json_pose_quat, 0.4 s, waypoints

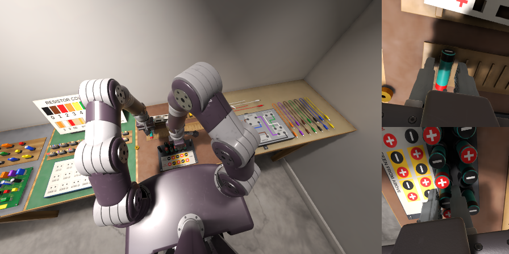R 304 -16 74, 0 0 -100, 100 2 0, 17. L 458 152 31, -1 0 -100, 1 -100 0, 30. Base. Camera 9 -14 746, 51 -11 -85, -22 -98 0
{"right": {"position": [0.304, -0.016, 0.074], "rotation": [0.000, 0.702, 0.713, -0.003], "gripper": 0.017}, "left": {"position": [0.458, 0.152, 0.031], "rotation": [0.001, 1.000, 0.006, -0.004], "gripper": 0.030}, "base": [0.000, 0.000, 0.000]}

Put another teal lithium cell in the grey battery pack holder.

{"right": {"position": [0.304, -0.015, 0.067], "gripper": 0.013}, "left": {"position": [0.458, 0.152, 0.022]}}
